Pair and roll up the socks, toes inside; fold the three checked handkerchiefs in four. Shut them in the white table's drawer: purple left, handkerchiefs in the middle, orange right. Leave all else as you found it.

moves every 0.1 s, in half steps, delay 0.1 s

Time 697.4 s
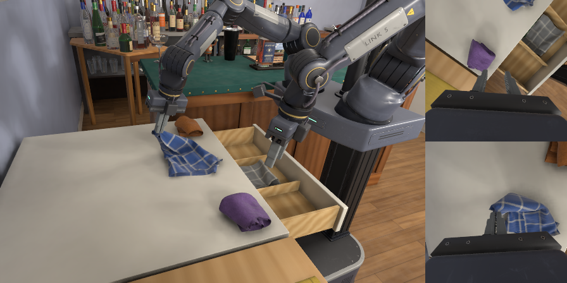C530 R462604443471596507586522546002e514517502 L541594390486598511560500580038e608483382

R473528509490536505500
R473528509490534505500
R472528511488534504500
R475526510488534504500
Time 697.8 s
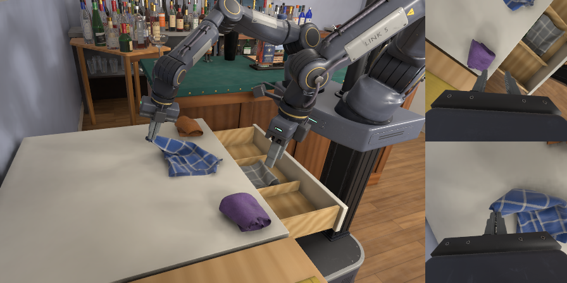C530 R455612445470595508595528517002e512524500 L541594390486598511560500580038e608483382

R482520508492528503500
R487512506495518502500
R495504502497508501500
hold
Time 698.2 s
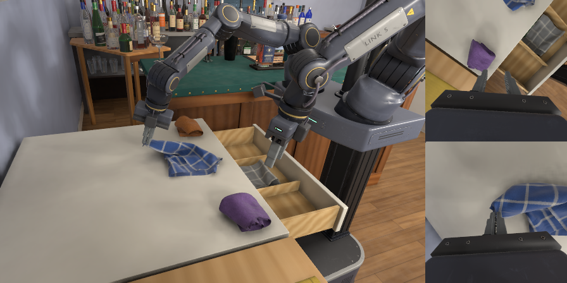C530 R451616446470595508595530498002e512528499 L541594390486598511560500580038e608483382

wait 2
R501498503
L499498504500498500500
L489500513500490500500
L478502524498482499500
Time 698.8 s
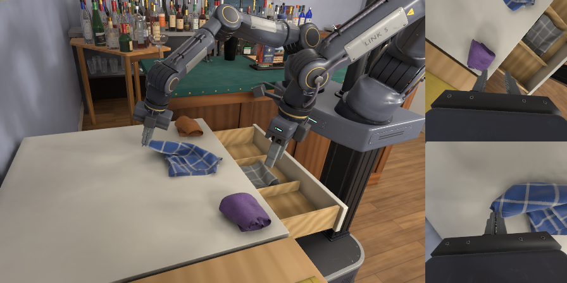C530 R451616446470595508595530498002e512528499 L541594391486598510558500581038e607483383

L465504536499474497500
L455506545499468497500
L452508548499466497500
L453510551499464497500
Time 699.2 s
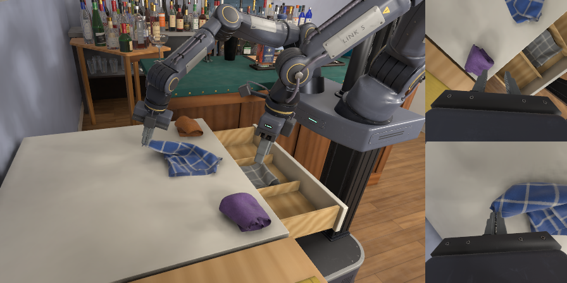C530 R450616446470595508595530498002e512528499 L532595398486599507541500591038e596484388

L454512547499462497500
L456512548499462497500
L457514546499464497500
L457516546498464499500
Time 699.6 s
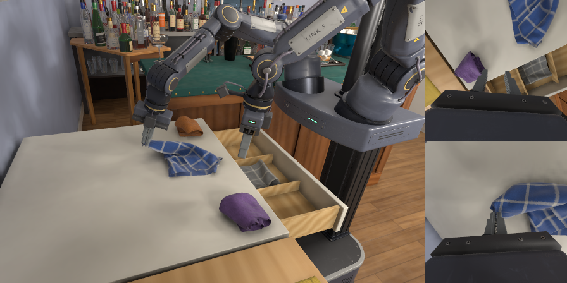C530 R450616446470595508595530498002e512528499 L523598407487599503517500598038e587485395

L457518546500466500500e447520538
L460518545501466498500e450524535
L461520545501466498500
L460524545501468498500
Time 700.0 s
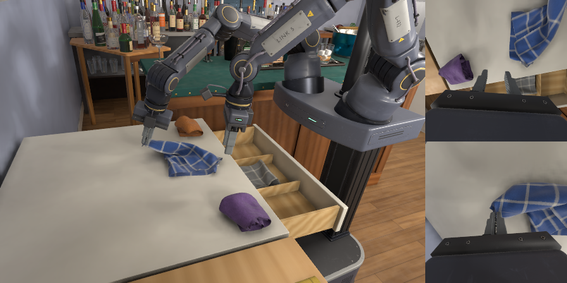C530 R450616446470595508595530498002e512528499 L513602418489599499488500599038e573489406

L462526543501470498500
L463530541501470498500
L464532540501470498500
L465534540501470498500
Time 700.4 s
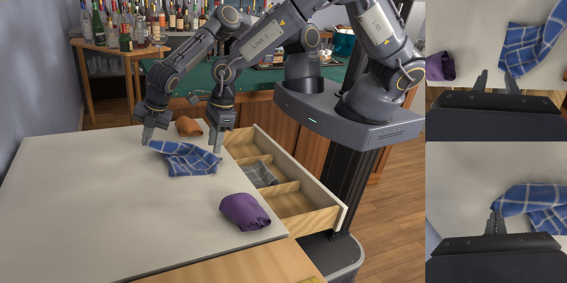C530 R450616446470595508595530498002e512528499 L505608426491600497468500595038e565494414

L468534539501472498500
L469534537501472498500
L475530531503476499500
L484520520502486501500
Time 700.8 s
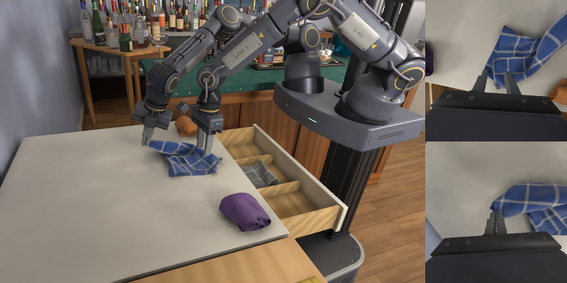C530 R450616446470595508595530498002e512528499 L497616436494600496446500584038e556505424

L493508508500492500500
L499502504
hold
hold
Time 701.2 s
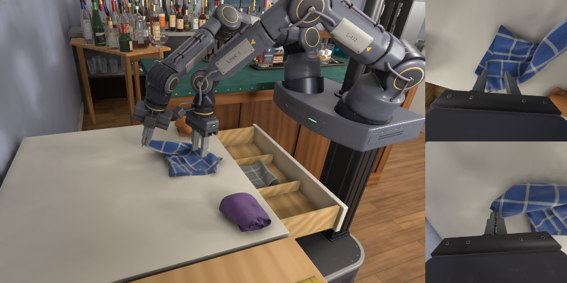C530 R450616446470595508595530498002e512528499 L495619437495600496441500581038e554507426

R502498501498502499500 L503502499
R502498501495506496500 L502508501
R502498501494508493500 L502514501
R504498501492508493500 L500516500
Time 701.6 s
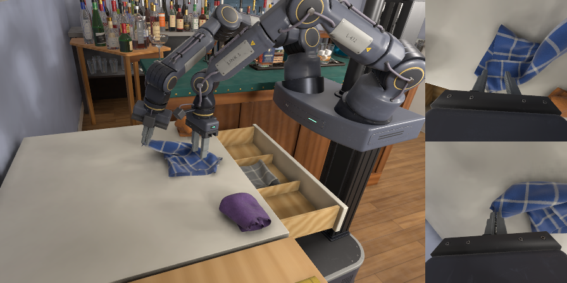C530 R450616446473596506596527494002e512529499 L495620437495600496441500581038e554508426

R504498501492508493500 L500518500
R502498501493508491500 L500518500
R502498501493508491500 L502518501
R503500499492508493500 L502518501
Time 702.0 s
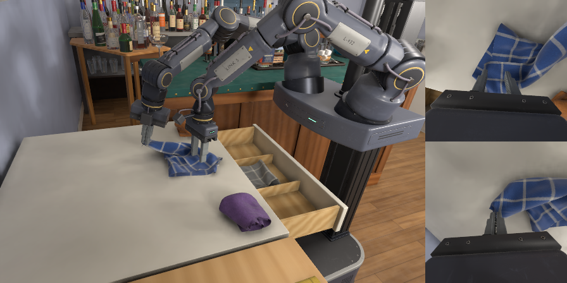C530 R450616446479598502597521487002e511530501 L494625437494600496441500581038e552511426

R504498500494506493500 L500514500
R504498501495504496500 L500508500
hold
R502498501500502500500 L503500499
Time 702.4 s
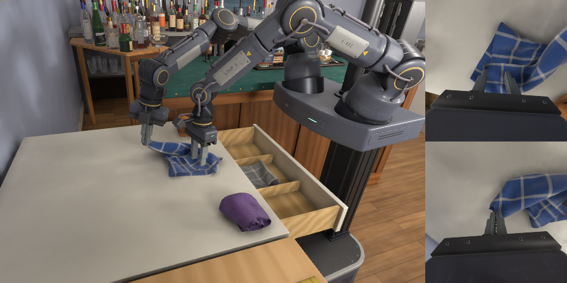C530 R450616446482598499597517483002e510531502 L494627437495600496441500581038e552513426

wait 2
L502498501
hold
R503498499
hold
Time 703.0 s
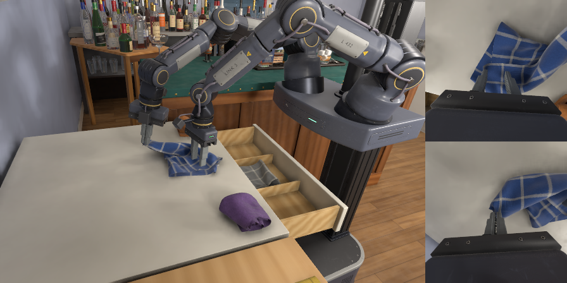C530 R450616446482598499597517482002e510531502 L494627437494600496441500581038e552513426

R504498500
hold
hold
hold
L502502501
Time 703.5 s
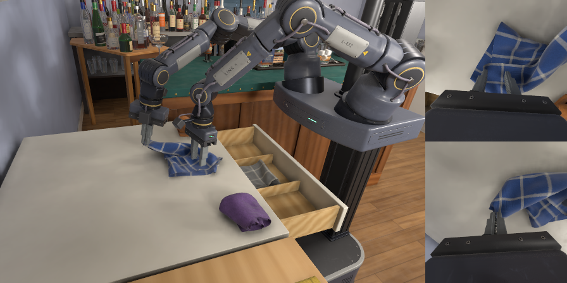C530 R451616446482598499597517482002e510531502 L494627437494600496441500581038e552513426

L502506501
L502508501500498500500
L503510499
L503512499
